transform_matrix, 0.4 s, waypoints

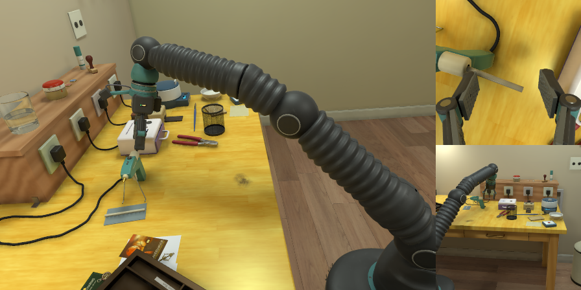R 731 250 94, 7 32 -95, 84 -53 -11, 65. Camera 95 628 489, 58 -63 -52, -77 -64 -8
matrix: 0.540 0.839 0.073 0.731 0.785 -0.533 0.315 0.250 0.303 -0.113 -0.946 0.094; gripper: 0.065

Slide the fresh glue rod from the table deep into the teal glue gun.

matrix: 0.274 0.950 0.154 0.726 0.907 -0.308 0.287 0.251 0.320 0.061 -0.945 0.096; gripper: 0.034
